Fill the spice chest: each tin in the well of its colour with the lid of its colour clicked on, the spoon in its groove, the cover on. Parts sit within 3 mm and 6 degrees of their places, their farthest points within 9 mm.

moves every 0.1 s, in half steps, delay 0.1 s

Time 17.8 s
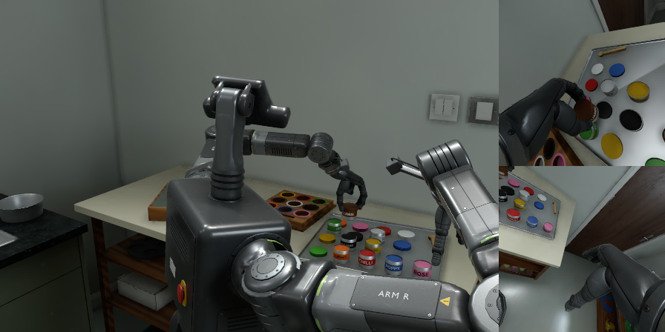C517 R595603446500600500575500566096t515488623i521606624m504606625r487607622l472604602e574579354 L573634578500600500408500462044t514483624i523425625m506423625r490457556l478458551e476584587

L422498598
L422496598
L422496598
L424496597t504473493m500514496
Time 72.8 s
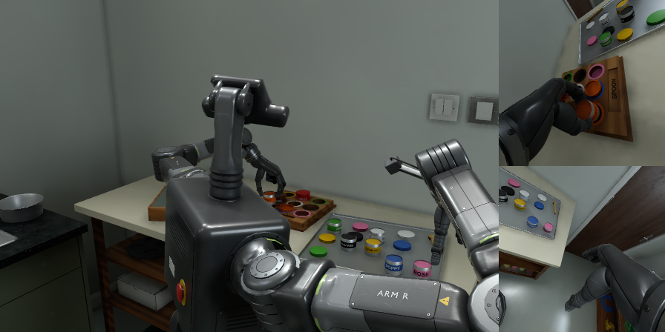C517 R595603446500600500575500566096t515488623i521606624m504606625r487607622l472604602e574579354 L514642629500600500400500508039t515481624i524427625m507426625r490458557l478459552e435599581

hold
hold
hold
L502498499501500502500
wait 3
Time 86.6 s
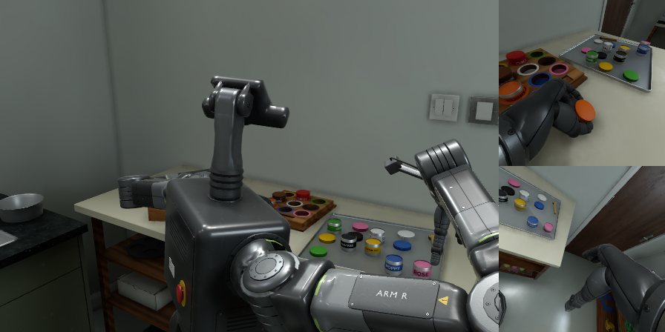C517 R595603446500600500575500566096t515488623i521606624m504606625r487607622l472604602e574579354 L510656588524578442408500461033t514488624i514423625m506455563r490457556l478458551e413615563

Lt500505500i500493500m500500502r500501501l500501501
Lt501505500i500492500m500501506r500503503
Lt501502500r500502506l500501504
Li501498500m500500506r500501504l501501503
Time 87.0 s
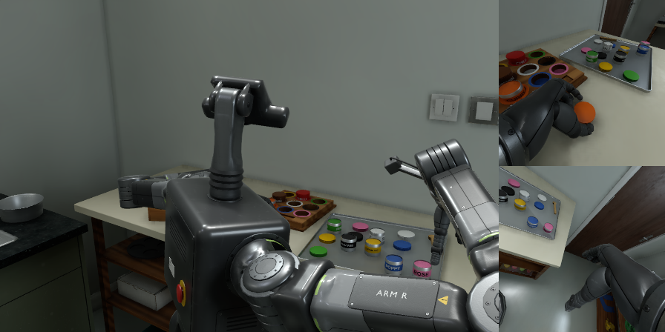C517 R595603446500600500575500566096t515488623i521606624m504606625r487607622l472604602e574578354 L510656588524578442408500461040t514492624i514417626m506456565r490459557l478459551e413615563

L502496499m500500506r500500503l501501506
L501484502503500501500r500500502
L498472505508500503500r500500502l500501504
L498462505515504505500m500500501r500500502l500500502
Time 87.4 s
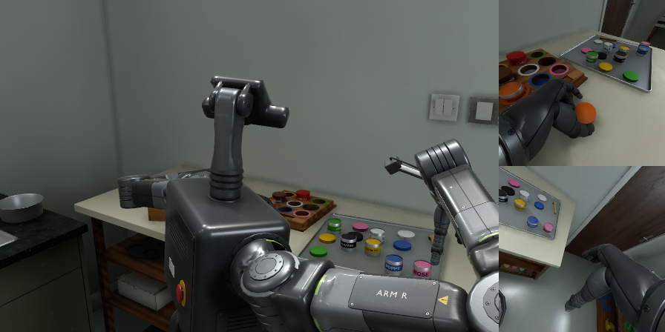C517 R595603446500600500575500566096t515488623i521606624m504606625r487607622l472604602e574579354 L510655588524578442408500461041t515492624i515415626m506456573r490460562l479460557e413615563

L500462500522510506500r500500502
L503468497529514507500r500500502l501500501
L504478494534518509500r500500502
L503482492536520509500
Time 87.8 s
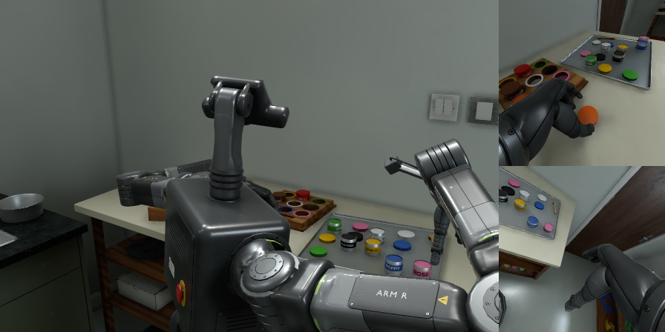C517 R595603446500600500575500566096t515488623i521606624m504606625r487607622l472604602e574578354 L509649589519586453406502466041t515492624i515415626m506456574r490460565l478461559e412612563

L503484492536520509500
L503484492536520509500
L504486490536520509500e501498502
L504486490536520509500
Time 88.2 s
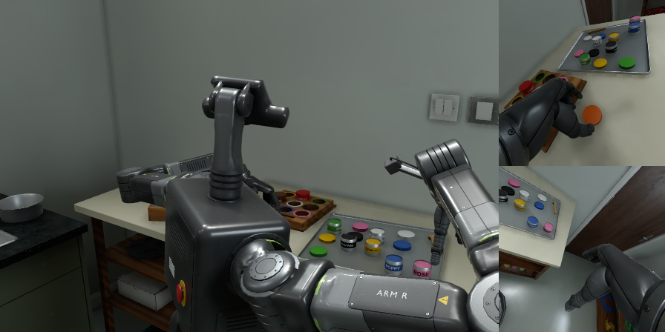C517 R595603446500600500575500566096t515488623i521606624m504606625r487607622l472604602e574579354 L509646589508596474402503479041t515492624i515415626m506456574r490460566l479461560e413609564

L504486490534518508500
L503490492525514507500
L502494495517510504500
L501496497510506502500
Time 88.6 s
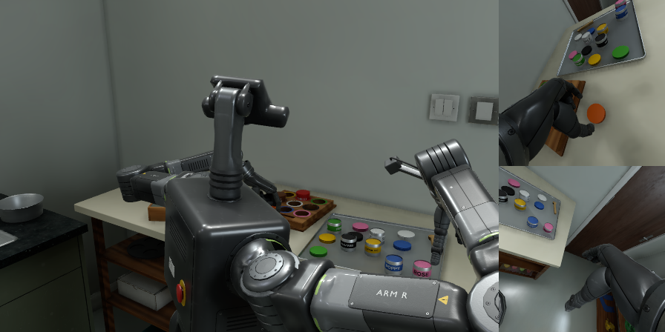C517 R595603446500600500575500566096t515488623i521606624m504606625r487607622l472604602e574578354 L509644588502600494400501491041t515492624i515415626m506456574r490460566l479461560e413609565

hold
L502498499503500501500
hold
hold
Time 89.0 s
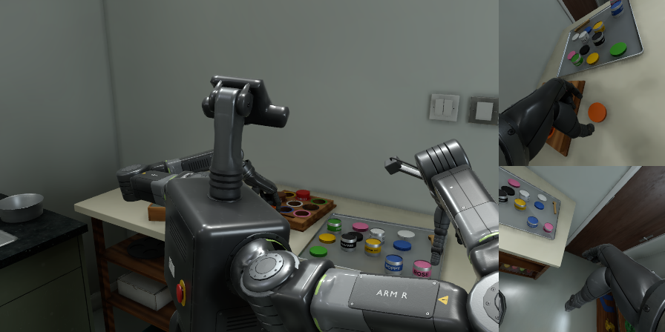C517 R595603446500600500575500566096t515488623i521606624m504606625r487607622l472604602e574578354 L509644588500600500400500494041t515492624i515415626m506456574r490460566l479461560e413608565

hold
Lt500501500i500499500m500500501
Lt500505501i502493501m499499512
Lt500512501i505488501m499491532
Lt500516499i506482499m499462547
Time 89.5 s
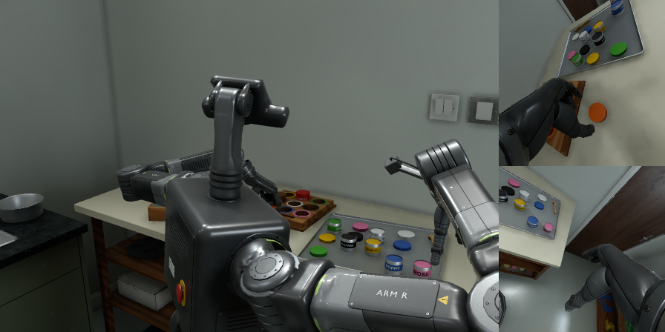C517 R595603446500600500575500566096t515488623i521606624m504606625r487607622l472604602e574578354 L509644588500600500400500494046t515495625i516411626m506457581r490460566l479461560e413608565

Lt501515498i506489499m501441538
Li504492498m501454520
Lm501473502
Lm501488499
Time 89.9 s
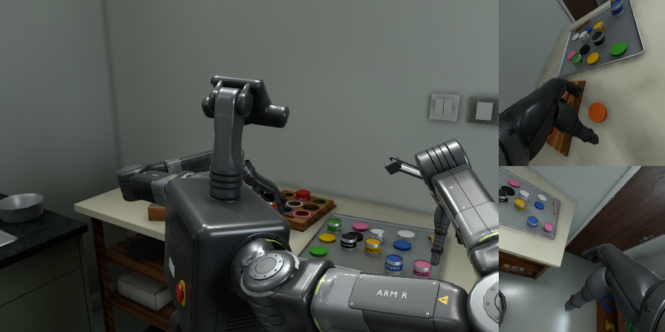C517 R595603446500600500575500566096t515488623i521606624m504606625r487607622l472604602e574578354 L509644588500600500400500494096t515511623i523396625m506403626r490460566l479461560e413608565

hold
L501504497t500495501i500505500m500508500
L501514493t500490501i500511500m500513500
L501528491t499487501m500512500
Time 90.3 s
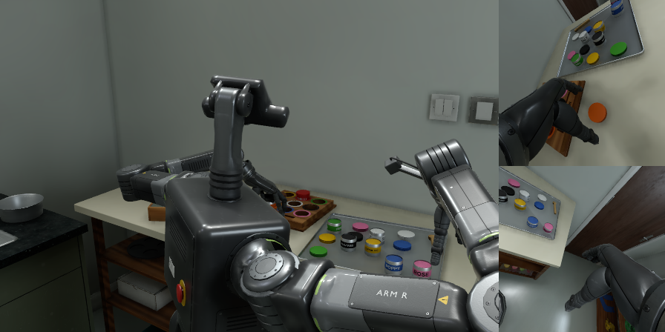C517 R595603446500600500575500566096t515488623i521606624m504606625r487607622l472604602e574578354 L509644588500600500400500494094t516509624i523400626m506400625r490460566l479461560e413608565

L501540491t499487500m500511500
L501544493t500488500i501506499m500512500e498504494
L503544497t500489500i501511500m500505500e498506496
L502536499t500494500i500506500m500505500e498508496
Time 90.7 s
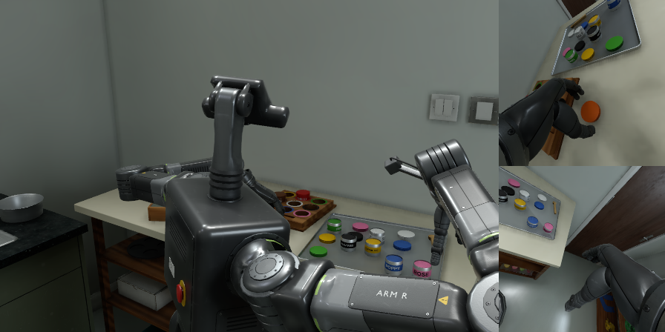C517 R595603446500600500575500566096t515488623i521606624m504606625r487607622l472604602e574578354 L509652586500600500400500494065t515494624i524410625m506415625r490460566l479461560e412608564

L502526499t500496500i500506500
L502514499t500493500i500508500m500509500
L502508499t500489500i500512500m500512500
Lt500489500i500511500
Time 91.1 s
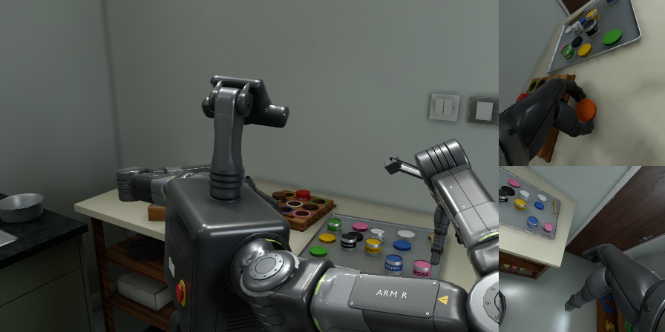C517 R595603446500600500575500566096t515488623i521606624m504606625r487607622l472604602e574578354 L510657586500600500400500494050t515486624i524421625m506421625r490460566l479461560e412609564

Lt500498500i499500500m500500499
Lt501492499i499500500m500500499r500499498l500500498
Lt501488498i499502499m500502498r500500497
Lt501489498m500504499l501500497
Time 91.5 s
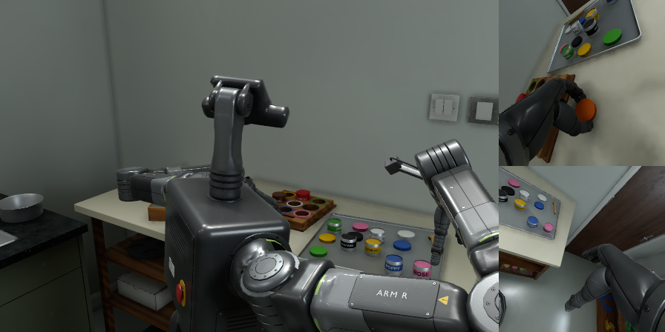C517 R595603446500600500575500566096t515488623i521606624m504606625r487607622l472604602e574578354 L510657586500600500400500494047t515484625i524422626m506422625r490459565l479461559e412609564

Lt501489498i500507499m500508499r500500497
Lr500500497l501499497
Lt500489499
Lm500506499r500500497l500500498
Ll500500498
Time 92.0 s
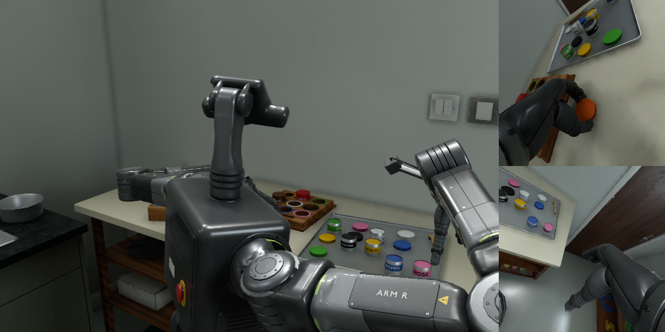C517 R595603446500600500575500566096t515488623i521606624m504606625r487607622l472604602e574578354 L510657586500600500400500494045t515484624i524423625m506424625r490460561l479460555e412609564

hold
Lr500499498l500499498
L502500499
hold
Lr500499499l500499499
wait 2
L500488500r499499499
L500470500
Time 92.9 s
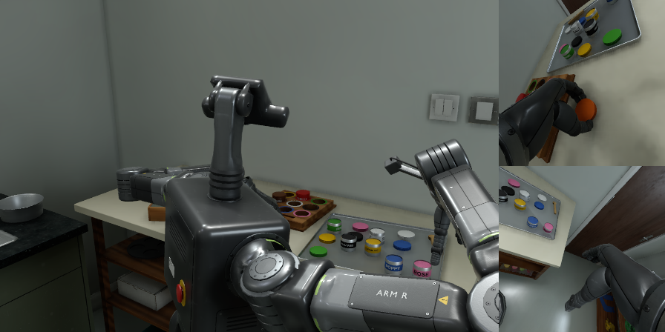C517 R595603446500600500575500566096t515488623i521606624m504606625r487607622l472604602e574578354 L509657586500600500400500494045t515484624i524423625m506423625r490458557l478459552e412609564

L503438501
L504416509
L507422543e523496523
L511444578500496500500e536496533
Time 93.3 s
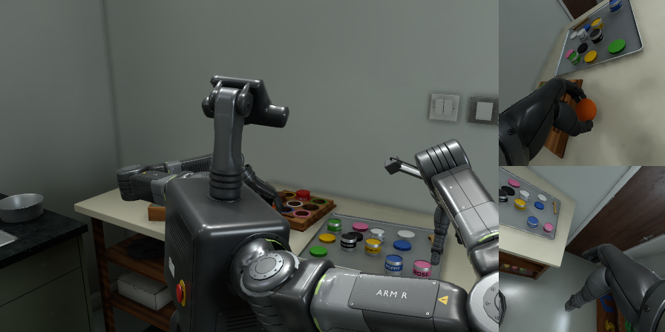C517 R595603446500600500575500566096t515488623i521606624m504606625r487607622l472604602e574578354 L510645588500600500400500494045t515484625i524423625m506423625r490458556l478458551e413608564

L514470605
L515488613500494500500
L514498616500494500500
L512500612500494500500
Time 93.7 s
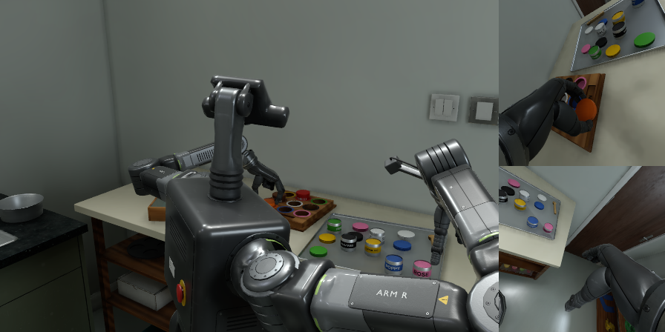C517 R595603446500600500575500566096t515488623i521606624m504606625r487607622l472604602e574578354 L512640605500600500400500492045t515484625i524423625m506423625r490458556l478458551e420606571

L511498593502494499500
L509500572
L506500545
L505502526
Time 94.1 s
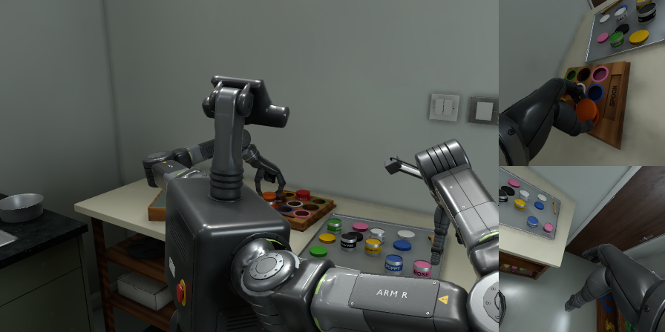C517 R595603446500600500575500566096t515488623i521606624m504606625r487607622l472604602e574578354 L514641626500600500401500488045t515484625i524423625m506423625r490458556l478458551e429602578

L502502514
L501502508
hold
L501500497
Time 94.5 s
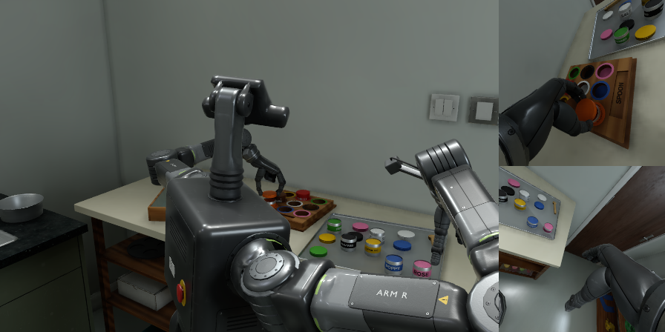C517 R595603446500600500575500566096t515488623i521606624m504606625r487607622l472604602e574578354 L514641629500600500401500488045t515484625i524423625m506423625r490458556l478458551e432601579

hold
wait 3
Lt502488498i499506499r500499499
hold
hold
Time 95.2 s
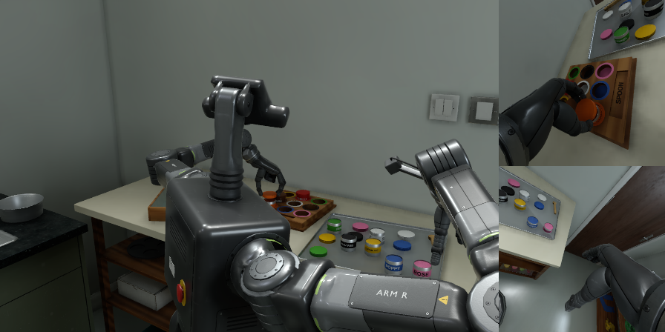C517 R595603446500600500575500566096t515488623i521606624m504606625r487607622l472604602e574578354 L514642629500600500401500488045t515484624i524423625m506423625r490458556l478458551e432601579

L499508498
L500518500
L500522500
L500520500
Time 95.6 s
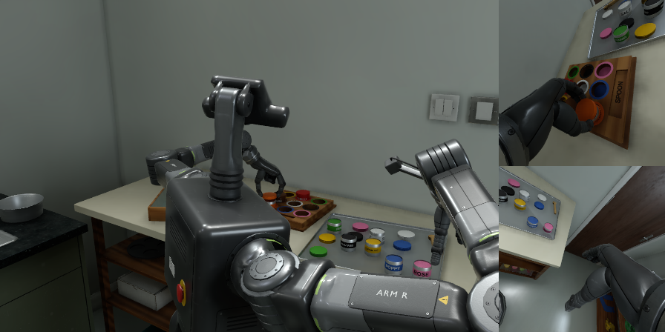C517 R595603446500600500575500566096t515488623i521606624m504606625r487607622l472604602e574578354 L514643629501600500401501488045t516484624i524423625m506423625r490457556l478458551e432601579

L499516498
L499512498t500488499
L501506497
hold
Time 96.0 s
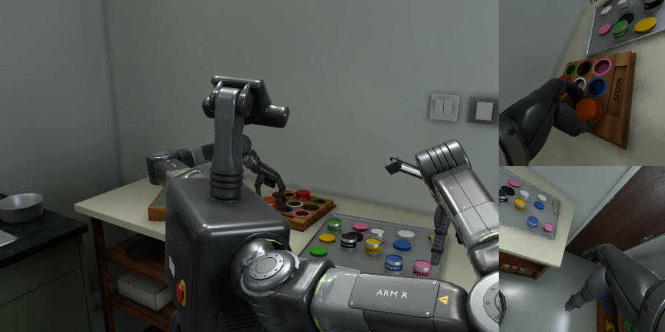C517 R595603446500600500575500566096t515488623i521606624m504606625r487607622l472604602e574578354 L514647629500600500401500488045t516484624i524423625m506423625r490457556l478458551e431601579

hold
Lt500494499i499503500m500503499
Lt501500500i500499500m500501500
Lt500501500m500499500
Lt500501500i500498500m500498500
Lt500502500i500498500m500497500
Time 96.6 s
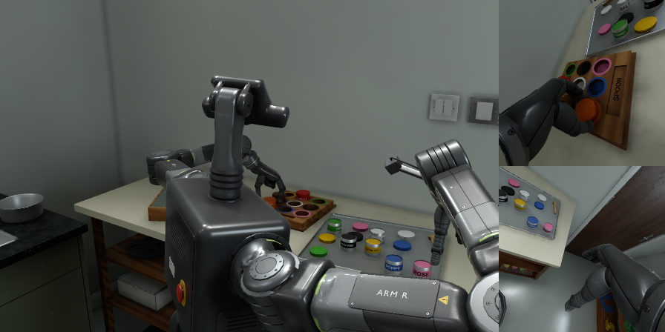C517 R595603446500600500575500566096t515488623i521606624m504606625r487607622l472604602e574578354 L514647629500600500401500488048t516486625i524422625m506423625r490457556l478458551e431601579

Lt500503500i500497500m500497500
Lt500504500i500496500m500495500r500501504l500501502
Ll500502505
Lr500502507l500501504
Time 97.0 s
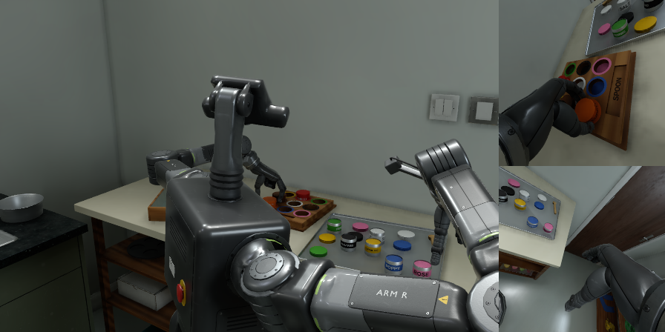C517 R595603446500600500575500566096t515488623i521606624m504606625r487607622l472604602e574578354 L514648629500600500401500488055t515489625i524418625m506418625r490458558l478459552e431601579

Li500499500
L499490498r500500503l501500502
L499476498r500500502
L490464496500500506500r500500502
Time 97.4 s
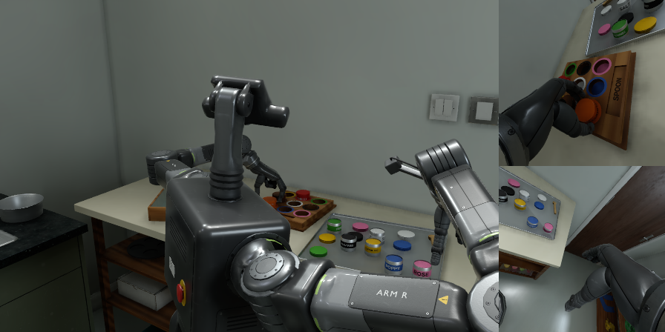C517 R595603446500600500575500566096t515488623i521606624m504606625r487607622l472604602e574578354 L514647629500600500401500488058t516490625i524417625m506416625r490459563l478460556e431601579

L472460495497500514500l500500502
L460468493497500519500r500500502e499504498
L461482495497498519500e499504498
L472496495499500513500r500501501e498506496
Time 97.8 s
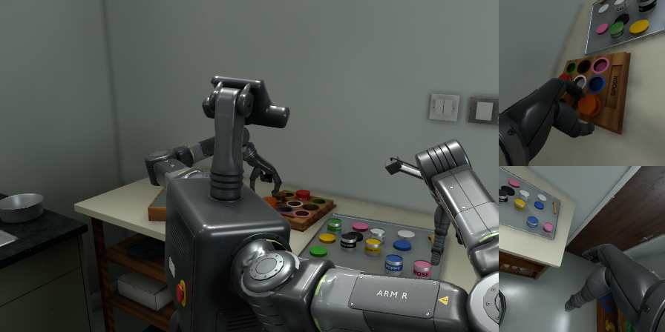C517 R595603446500600500575500566096t515488623i521606624m504606625r487607622l472604602e574579354 L508640628492600499401492488058t516490625i524417625m506416625r490459565l478460558e431601579

L488506497l501501501
L497516497
L501520497
L499520498
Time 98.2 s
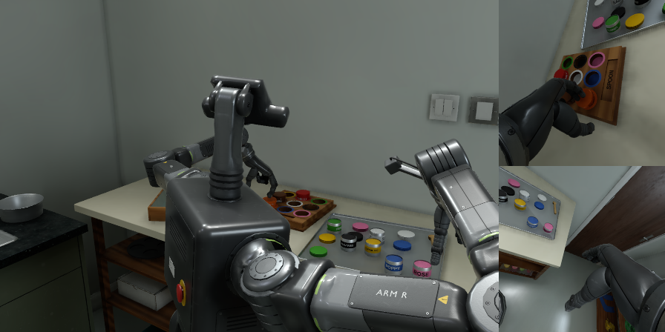C517 R595603446500600500575500566096t515488623i521606624m504606625r487607622l472604602e574578354 L505642628487599499402487488058t516490625i524417625m506416625r490460566l479461559e430602578

L499520498
L497522499
L496528500
L494530500i500497501
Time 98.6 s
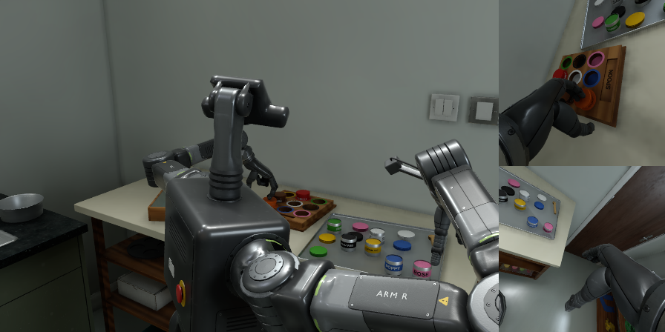C517 R595603445500600500575500566096t515488623i521606624m504606625r487607622l472604602e574578354 L505644628490599499401490488056t516490625i524419625m506418624r490460566l479461559e430602578

hold
L496522500i500496501m500497501
L496514500m501497502
L496500502i500495501
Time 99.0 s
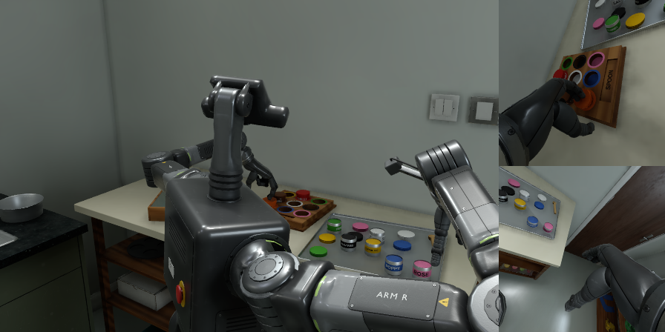C517 R595603445500600500575500566096t515488623i521606624m504606625r487607622l472604602e574578354 L505644628491600499401491488057t516490625i523419625m506418625r490460566l479461559e429602577

L498486501m501497502
L502476499
L502470499i500501500m500500499
L508474499500500500500i500502500m500502499
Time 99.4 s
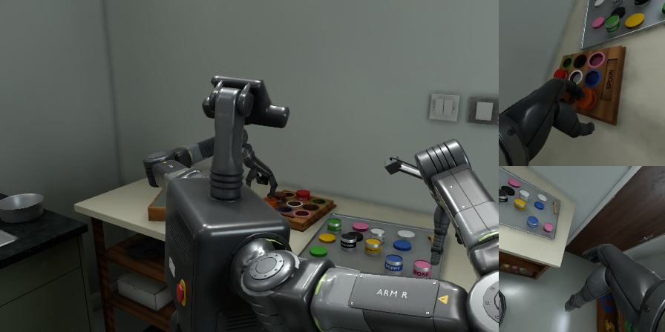C517 R595603446500600500575500566096t515488623i521606624m504606625r487607622l472604602e574579354 L505642628488599498401488488060t516490625i523414626m507415627r490460566l479461559e430602578

L517488499500500496500
L527498502502500488500
L534504503503500486500
L531504502503500486500
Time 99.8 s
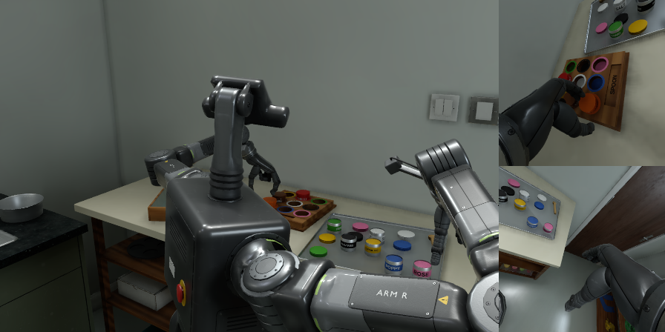C517 R595603446500600500575500566096t515488623i521606624m504606625r487607622l472604602e574578354 L509640629493600499401493488059t516490625i523416626m507416626r490460566l479461559e431601579

L524502501502500488500
L515500500
L510500498500500496500
L506500498
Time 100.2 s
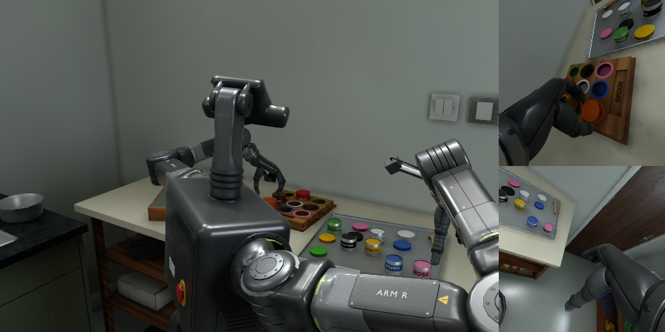C517 R595603446500600500575500566096t515488623i521606624m504606625r487607622l472604602e574578354 L513641629499600500401499488059t516490625i523416626m507416626r490460566l479461559e432601579

hold
hold
L500514500
L502530499
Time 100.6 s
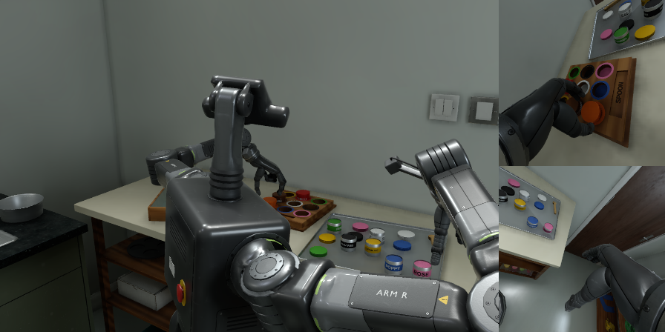C517 R595603446500600500575500566096t515488623i521606624m504606625r487607622l472604602e574578354 L514641629500600500401500488059t516490625i523416626m507416626r490460566l479461559e432601579

L499536498
L499530498t499498500i500501500m499503500
L499518498t499495500i500503500m499505500
L501506497m500505500
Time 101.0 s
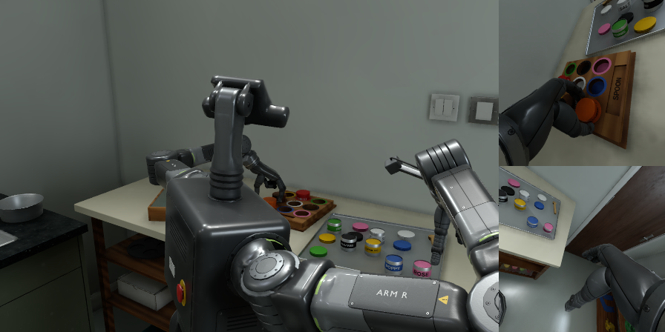C517 R595603446500600500575500566096t515488623i521606624m504606625r487607622l472604602e574578354 L513648629500600500401500488057t515490625i523416626m506418626r490460566l479461559e431601579

Lt500496500i500503500m500505500
Lt500496500i500504500m500501500
Lt500496500i500505500
Lt500496500i500505500
Lt500498499i500502499m500503499
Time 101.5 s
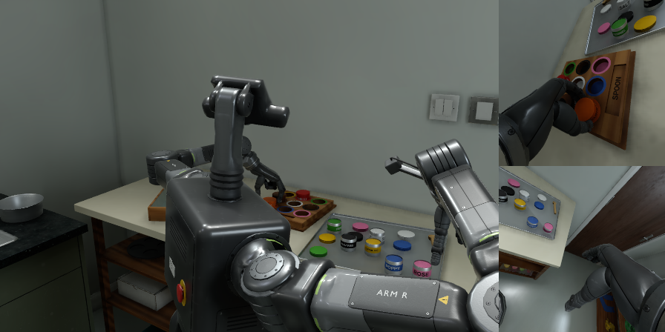C517 R595603446500600500575500566096t515488623i521606624m504606625r487607622l472604602e574578354 L514648629500600500401500488048t515484625i523421626m506421626r490460566l479461559e431601579

Lt501492499i500504499m500506499r500499498l500500498
L501490497t501485498i499508499m500509498r500500497
L501482497t501483497i499509499m500509498l501500497
L501482497t501482497i499510499m500510498r500500497
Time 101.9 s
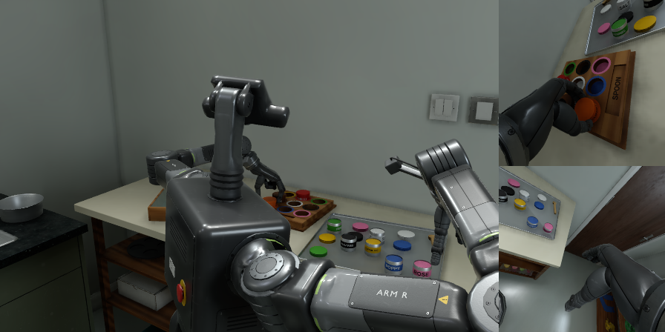C517 R595603446500600500575500566096t515488623i521606624m504606625r487607622l472604602e574578354 L514648629500600500401500488045t515483624i524422625m506423625r490460564l479461558e431601579

Lr500500497l501499497
Lr500500497
Lr500500497l500500498
Lr500500497l500500498
L500502500
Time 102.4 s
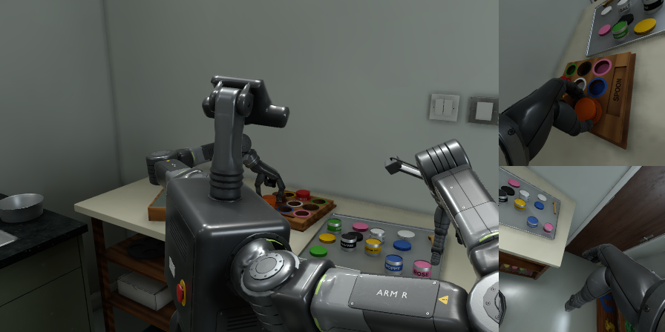C517 R595603446500600500575500566096t515488623i521606624m504606625r487607622l472604602e574578354 L514646629500600500401500488044t515483624i524423626m506423625r490460561l479460554e431601579

L500510500
L499512498t501491499i500505500m500505499
L501506497t499500500i500501500m500501500r500500501l500500501
L501498497t500501500i500499500m500499500
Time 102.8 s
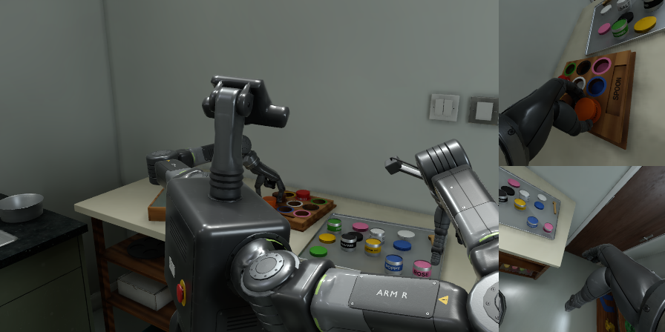C517 R595603446500600500575500566096t515488623i521606624m504606625r487607622l472604602e574578354 L514648629500600500401500488045t515483624i524422626m506423626r490460559l479460553e431601579

L501494497t500502500i500498500m500498500
L499484498t500501500i500497500m500498500
L501472497t500502500i500497500m500497500
L507460491t500505500i500496500m500496500r500500502l500500502
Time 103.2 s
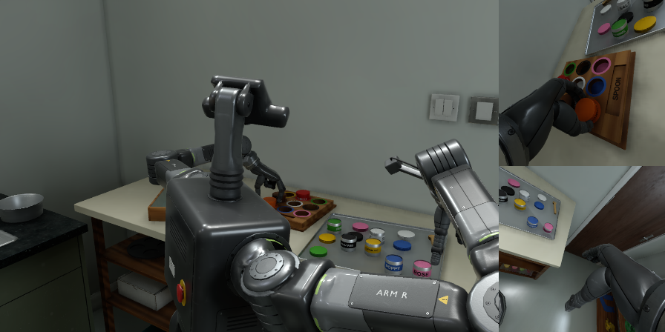C517 R595603446500600500575500566096t515488623i521606624m504606625r487607622l472604602e574578354 L514647629500600500401500488050t515485625i524420626m506421626r490460560l479460554e431601579

L518452475500504500500r500499503l500501504
L525456466500512500500t500503500r500499503
L525472466500526500500r500499503l501500504
L528488462500538500500r500500502l501500502
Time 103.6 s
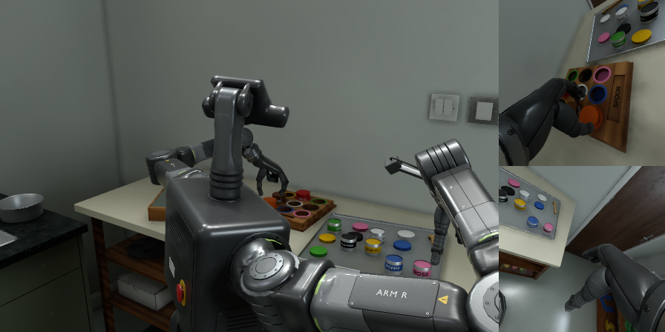C517 R595603446500600500575500566096t515488623i521606624m504606625r487607622l472604602e574578354 L516639626500600500400500491057t515490625i524416626m506417626r490460562l478461557e432601579

L535494455500542500500r500500502
L540498446500542500500r500500502l500500501
L543498438500542500500
L543498438500542500500
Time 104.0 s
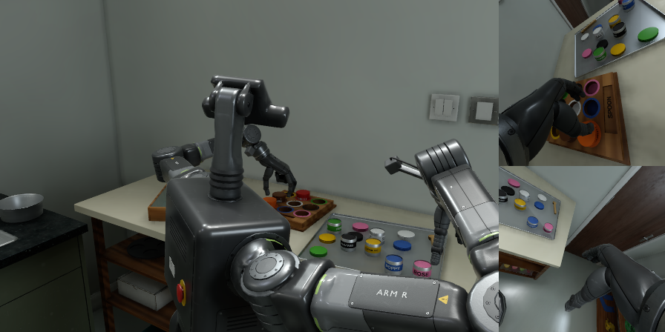C517 R595603446500600500575500566096t515488623i521606624m504606625r487607622l472604602e574578354 L523638617500600500402500517058t515490625i524416626m506417626r490459565l479461559e437599581

L544498440500540500500
L544498440500542500500
L543498438500542500500
L543498438500542500500
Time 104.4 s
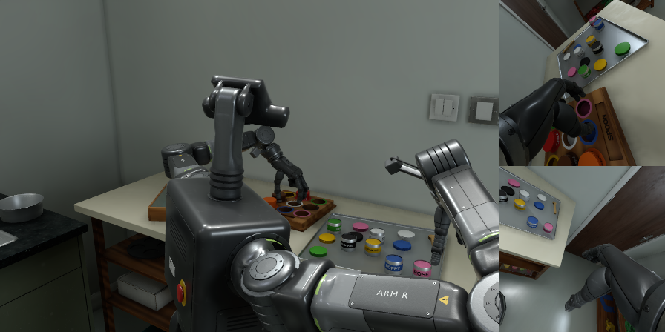C517 R595603446500600500575500566096t515488623i521606624m504606625r487607622l472604602e574578354 L531638606500600500410500544058t515490625i524416626m506417626r490459566l479461560e443597584

L544498440500540500500e549484514
L544496440500540500500e551482513
L543496438500542500500e555480512
L542498441500542500500e557484511
